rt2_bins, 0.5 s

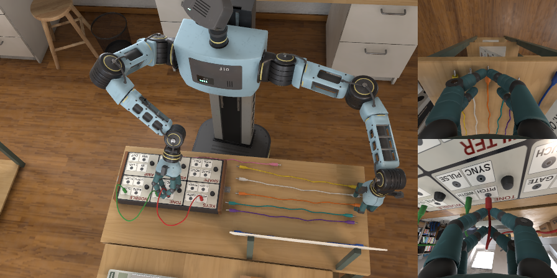R 555 -81 104, 66 -9 -74, 13 99 0, 2, tips 19 -6 131, 19 12 131, -19 5 131, -19 -6 131. L 402 599 36, 1 -12 -99, 99 12 0, 0, tips 18 6 132, 19 -8 132, -19 -25 131, -19 26 131. Base. Camera 965 296 1383, -45 -19 -87, -26 96 -8

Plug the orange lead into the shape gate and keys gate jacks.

0 129 128 117 128 128 128 255 128 128 128 128 128 128 128 128 128 128 128 128 128 128 117 128 128 128 255 128 128 128 128 129 128 128 136 128 128 120 128 128 128 128
